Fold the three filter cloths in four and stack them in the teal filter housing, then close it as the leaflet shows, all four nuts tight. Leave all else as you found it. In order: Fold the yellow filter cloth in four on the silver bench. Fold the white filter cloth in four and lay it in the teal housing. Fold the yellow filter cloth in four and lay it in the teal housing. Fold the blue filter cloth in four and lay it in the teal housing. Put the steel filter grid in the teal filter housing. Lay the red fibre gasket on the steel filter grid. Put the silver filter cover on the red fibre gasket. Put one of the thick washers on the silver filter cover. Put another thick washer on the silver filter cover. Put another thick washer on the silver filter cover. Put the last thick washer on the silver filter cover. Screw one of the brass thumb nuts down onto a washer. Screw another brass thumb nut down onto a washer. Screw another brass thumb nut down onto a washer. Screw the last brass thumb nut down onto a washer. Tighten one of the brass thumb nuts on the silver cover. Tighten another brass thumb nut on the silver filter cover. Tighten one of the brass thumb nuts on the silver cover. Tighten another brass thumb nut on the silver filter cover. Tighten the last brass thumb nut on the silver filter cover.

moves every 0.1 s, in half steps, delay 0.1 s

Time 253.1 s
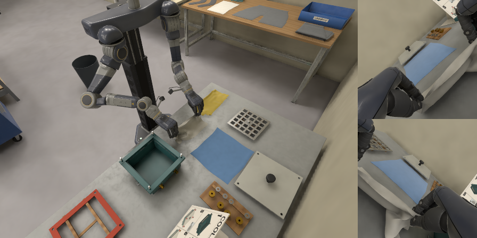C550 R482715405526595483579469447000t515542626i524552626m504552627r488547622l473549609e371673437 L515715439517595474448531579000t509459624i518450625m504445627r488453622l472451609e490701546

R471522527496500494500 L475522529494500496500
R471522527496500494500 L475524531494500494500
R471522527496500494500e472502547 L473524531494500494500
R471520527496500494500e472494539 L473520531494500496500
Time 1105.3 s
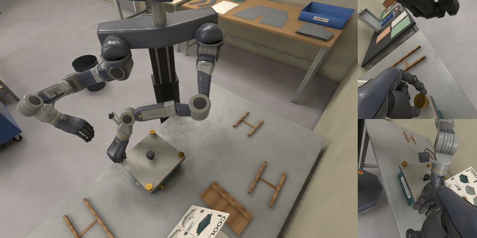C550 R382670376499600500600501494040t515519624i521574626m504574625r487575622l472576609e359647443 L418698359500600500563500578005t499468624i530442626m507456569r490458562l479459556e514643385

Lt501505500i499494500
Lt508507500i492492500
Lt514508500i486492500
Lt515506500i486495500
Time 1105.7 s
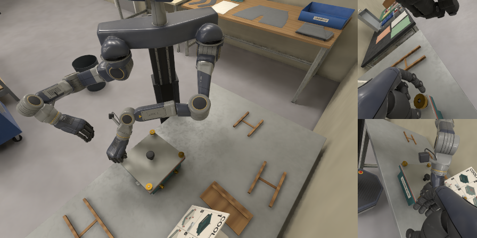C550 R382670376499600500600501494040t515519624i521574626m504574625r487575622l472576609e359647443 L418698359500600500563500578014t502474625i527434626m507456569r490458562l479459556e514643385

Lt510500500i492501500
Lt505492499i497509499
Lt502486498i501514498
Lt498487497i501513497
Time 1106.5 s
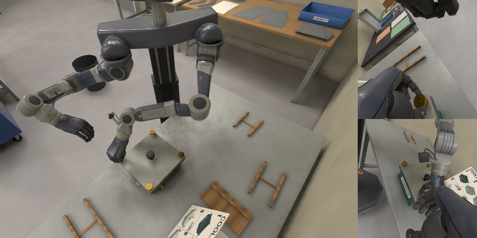C550 R382670376499600500600501494040t515519624i521574626m504574625r487575622l472576609e359647443 L418698359500600500563500578013t512474624i517436626m507456569r490458562l479459556e514643385

Lt496485498i504514497
Lt497484498i503514497
Lt499483498i502515496
Li500514496
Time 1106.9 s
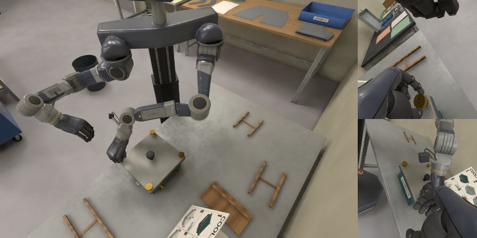C550 R382670376499600500600501494040t515519624i521574626m504574625r487575622l472576609e359647443 L418698359500600500563500578009t504471625i525439626m507456569r490458562l479459556e514643385

Lt497496500i504503500
Lt496499500i504500500
Lt496501500i505498500
Lt499503500i501496500
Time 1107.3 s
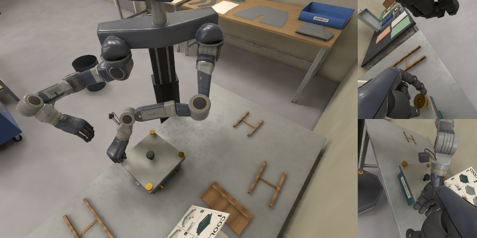C550 R382670376499600500600501494040t515519624i521574626m504574625r487575622l472576609e359647443 L418698359500600500563500578005t498469625i531441626m507456569r490458562l479459556e514643385

Lt505507500i495493500
Lt512508500i488492500
Lt515507500i485493500
Lt512503499i489498499
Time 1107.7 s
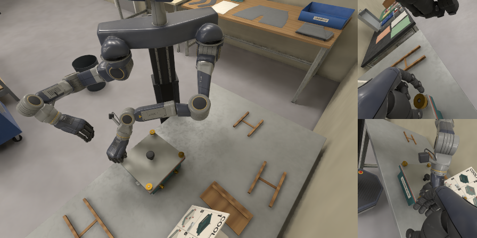C550 R382670376499600500600501494040t515519624i521574626m504574625r487575622l472576609e359647443 L418698359500600500563500578016t506475625i523433626m507456569r490458562l479459556e514644385

Lt507495499i495506499
Lt503488498i500512498
Lt501486498i501514498
Lt498488498i502512497
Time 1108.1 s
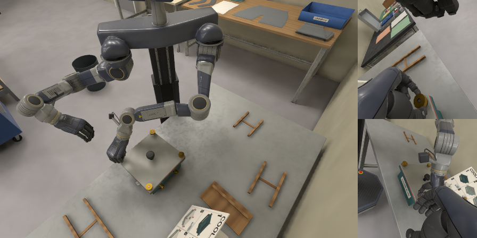C550 R382670376499600500600501494040t515519624i521574626m504574625r487575622l472576609e359647443 L418698359500600500563500578014t514474624i516435626m507456569r490458562l479459556e514644385

hold
Lt497487497i504513496
Lt496486497i504513496
Lt496485497i505513496
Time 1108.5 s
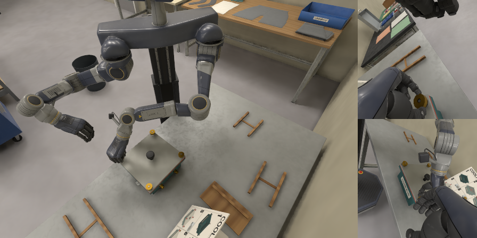C550 R382670376499600500600501494040t515519624i521574626m504574625r487575622l472576609e359647443 L418698359500600500563500578013t511474624i518436626m507456569r490458562l479459556e514643385

Lt497484497i504514496
Lt498484498i503514496
Lt500484498i501514496
Lt502484499i499514497
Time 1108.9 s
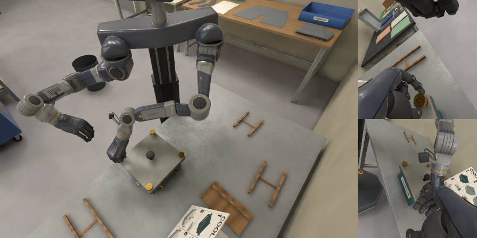C550 R382670376499600500600501494040t515519624i521574626m504574625r487575622l472576609e359647443 L418698359500600500563500578009t504471624i526439625m507456569r490458562l479459556e514644385

Lt497498500i503501500
Lt495501500i504498500
Lt497503500i503496500
Lt502505500i498494500
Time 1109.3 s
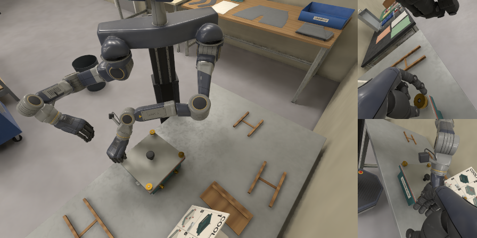C550 R382670376499600500600501494040t515519624i521574626m504574625r487575622l472576609e359647443 L418698359500600500563500578006t497469625i531441625m507456569r490458562l479459556e514643385

Lt510508500i491492500
Lt515508500i486492500
Lt514505500i487496500
Lt508498499i492502499
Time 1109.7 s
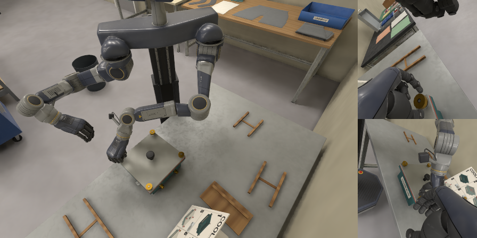C550 R382670376499600500600501494040t515519624i521574626m504574625r487575622l472576609e359647443 L418698359500600500563500578018t509477625i520431626m507456569r490458562l479459556e514644385

Lt504491498i498510498
Lt502486497i501514497
Lt499487498i502513498
Lt498488498
Lt498487498i503512497
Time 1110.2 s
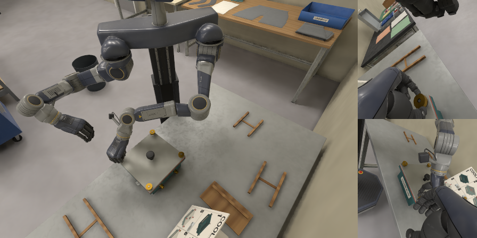C550 R382670375499600500600501494040t515519624i521574626m504574625r487575622l472576609e359647443 L418698359500600500563500578014t514474624i516436625m507456569r490458562l479459556e514644385

Lt497487497i504513496
Lt497486497i505513496
Lt497485497i504514496
Lt498484498i503514497
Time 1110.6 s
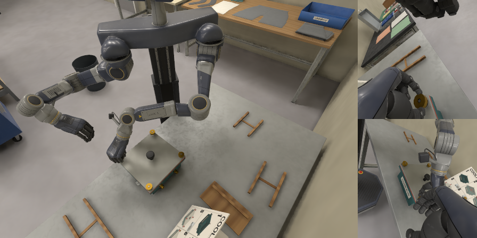C550 R382670376499600500600501494040t515519624i521574626m504574625r487575622l472576609e359647443 L418698359500600500563500578013t510474625i519436626m507456569r490458562l479459556e514643385

Lt499483498i501514496
Li500514496
Lt497496500i503502500
Lt496500500i504499500
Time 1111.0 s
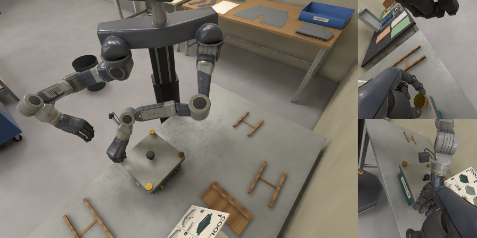C550 R382670376499600500600501494040t515519624i521574626m504574625r487575622l472576609e359647443 L418698359500600500563500578006t501469624i528441626m507456569r490458562l479459556e514643385

Lt496501500i504497500
Lt500503500i500495500
Lt507507500i494493500
Lt513508500i487492500
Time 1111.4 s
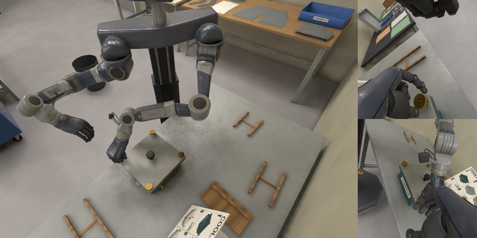C550 R382670375499600500600501494040t515519624i521574626m504574625r487575622l472576609e359647443 L418698359500600500563500578007t497470624i532440626m507456569r490458562l479459556e514644385

Lt515507500i486494500
Lt511501499i490500499
Lt506494499i496507499
Lt503487498i500513498
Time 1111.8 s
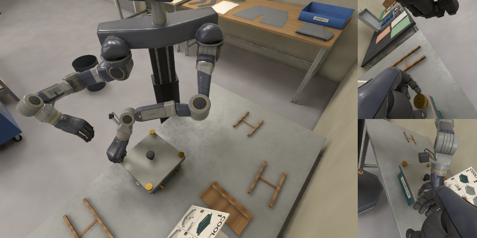C550 R382670376499600500600501494040t515519624i521574626m504574625r487575622l472576609e359647443 L418698359500600500563500578019t513477625i517431625m507456569r490458562l479459556e514644385

Lt501486498i501513498
Lt498487497i502512497
hold
Lt497487497i504513496
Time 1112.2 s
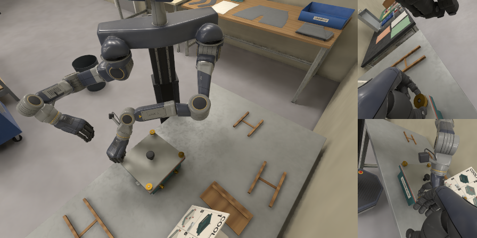C550 R382670376499600500600501494040t515519624i521574626m504574625r487575622l472576609e359647443 L418698359500600500563500578014t514474624i516435626m507456569r490458562l479459556e514643385

Lt496486497i504513496
Lt496485497i505514496
Lt497484498i504514497
Lt499483498i503515496
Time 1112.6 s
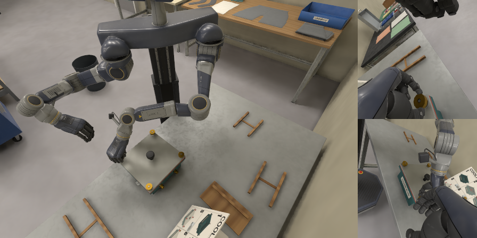C550 R382670376499600500600501494040t515519624i521574626m504574625r487575622l472576609e359647443 L418698359500600500563500578012t508473624i521437626m507456569r490458562l479459556e514644385

Lt500483498
Li498513496
Lt496498500i503500500
Lt496501500i505498500
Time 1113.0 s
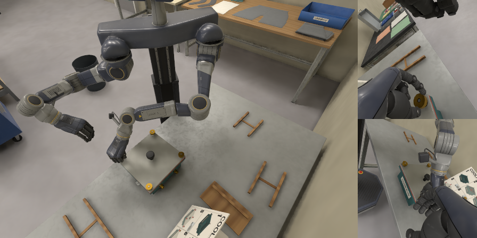C550 R382670376499600500600501494040t515519624i521574626m504574625r487575622l472576609e359647443 L418698360500600500563500578006t501469624i528441625m507456569r490458562l479459556e514643385

Lt498502500i503496500
Lt504505500i497493500
Lt511508500i490492500
Lt515508500i485493500
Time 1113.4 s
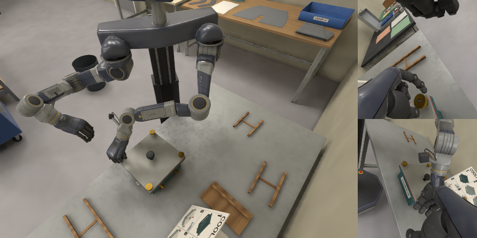C550 R382670375499600500600501494040t515519624i521574626m504574625r487575622l472576609e359647443 L418698359500600500563500578009t498471625i531438625m507456569r490458562l479459556e514643385

Lt513504499i488497500
Lt507497499i493504499
Lt503489498i499511498
Lt501486498i501514498
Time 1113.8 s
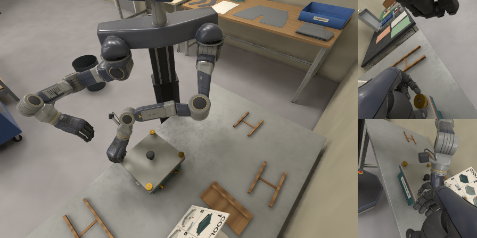C550 R382670376499600500600501494040t515519624i521574626m504574625r487575622l472576609e359647443 L418698359500600500563500578018t514477624i516432625m507456569r490458562l479459556e514644385

Lt498487498i502513498
hold
Lt497487497i503513496
Lt497486497i504513496
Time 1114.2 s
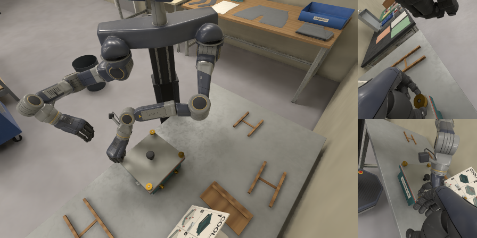C550 R382670376499600500600501494040t515519624i521574626m504574625r487575622l472576609e359647443 L418698359500600500563500578014t513474625i516435626m507456569r490458562l479459556e514643385

Lt496485497i505514496
Lt496484497i504514496
Lt497483498i503515496
Lt499483498i501515496
